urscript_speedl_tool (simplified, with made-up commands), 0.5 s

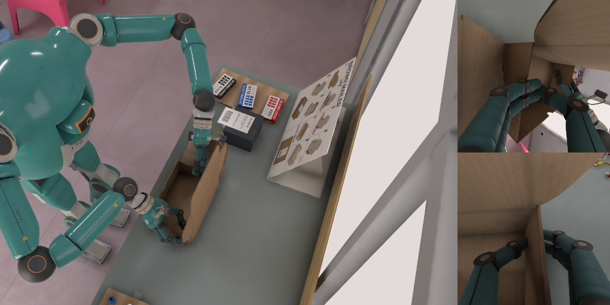R -70 1323 534, 68 67 -28, -38 0 -93, 16, tips 0 -16 142, 12 17 144, -12 18 144. L -25 1286 731, -6 64 -76, -12 -77 -63, 0, tips 0 11 143, 12 3 141, -12 3 142. Base. Camera 1358, 5 84 53, 100 -6 0

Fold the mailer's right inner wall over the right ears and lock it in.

right: speedl(in_tool([0.001, 0.017, -0.002, 0.13, -0.01, 0.15]), a=5)
right: rq_move(255)
right: set_thumb([0.000, 0.010, -0.004])
right: set_index([0.000, 0.002, 0.003])
right: set_middle([0.000, -0.002, 0.001])
left: speedl(in_tool([0.000, 0.000, 0.000, 0.00, 0.00, 0.00]), a=5)
left: rq_move(251)
left: set_thumb([0.000, 0.000, 0.000])
left: set_index([0.000, 0.000, 0.000])
left: set_middle([0.000, 0.000, 0.000])
set_base([0.000, 0.000, 0.002])
